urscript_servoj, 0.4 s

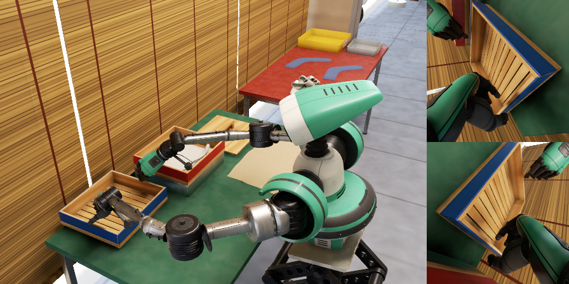R joints 87 6 -77 53 59 -48 -49, 728 36 103, 65 -27 -71, 17 96 -21, 20, tips 15 23 124, 15 71 125, 7 44 74, -10 40 66, -21 39 59. L joints 94 51 -91 66 104 -40 -89, 717 333 99, 63 30 -71, -21 95 22, 20, tips 15 -22 125, 15 -71 126, 7 -43 74, -10 -40 66, -22 -39 60. Torso joints 212. Base. Camera -234 1104 1095, 44 -74 -51, -86 -51 -1
servoj([1.5220, 0.1099, -1.3460, 0.9242, 1.0382, -0.8307, -0.8498]) # right
rq_move(202) # right
set_thumb([0.015, 0.023, 0.124]) # right
set_index([0.015, 0.071, 0.125]) # right
set_middle([0.007, 0.044, 0.074]) # right
set_ring([-0.010, 0.040, 0.066]) # right
set_little([-0.021, 0.039, 0.059]) # right
servoj([1.6358, 0.8926, -1.5888, 1.1516, 1.8087, -0.6929, -1.5618]) # left
rq_move(202) # left
set_thumb([0.015, -0.022, 0.125]) # left
set_index([0.015, -0.071, 0.126]) # left
set_middle([0.007, -0.043, 0.074]) # left
set_ring([-0.010, -0.040, 0.066]) # left
set_little([-0.022, -0.039, 0.060]) # left
set_torso([0.212])
set_base([0.000, 0.000, 0.0000])

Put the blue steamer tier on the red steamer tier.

servoj([1.5369, -0.1403, -1.2385, 0.4007, 1.2351, -0.7238, -1.2758]) # right
set_middle([0.006, 0.044, 0.075]) # right
set_ring([-0.010, 0.041, 0.065]) # right
set_little([-0.021, 0.040, 0.059]) # right
servoj([1.5955, 0.7480, -1.5455, 0.9086, 1.8774, -0.7160, -1.6803]) # left
set_thumb([0.015, -0.023, 0.125]) # left
set_middle([0.006, -0.043, 0.074]) # left
set_little([-0.021, -0.039, 0.060]) # left
set_base([0.000, 0.000, -0.0003])
